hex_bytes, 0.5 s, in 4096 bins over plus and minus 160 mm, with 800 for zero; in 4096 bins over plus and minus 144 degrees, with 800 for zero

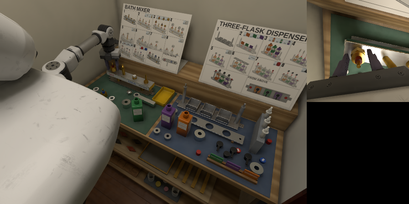R -254 587 913, 0 100 0, 100 0 -10, 48. Camera 676, -1 69 72, 100 1 0

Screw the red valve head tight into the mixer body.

7FE7F87F98007FC48E913
